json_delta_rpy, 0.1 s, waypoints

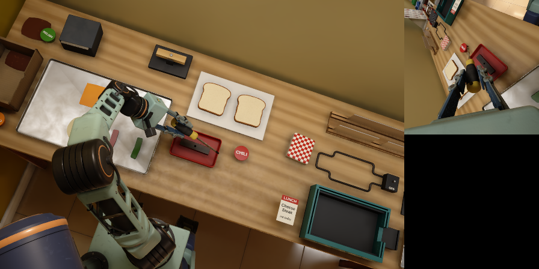R 402 18 155, 11 -70 -70, -78 38 -50, 32. Base. Camera 68 -12 1327, 27 -3 -96, 29 -95 11

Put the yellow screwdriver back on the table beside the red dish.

{"arm": {"position": {"x": -47.3, "y": -21.9, "z": -32.0}, "rotation": {"roll": -6.1, "pitch": 13.7, "yaw": 6.8}, "grip": 0.00}, "base": {"forward": 0.0, "left": 0.4, "turn_left": 0.0}}
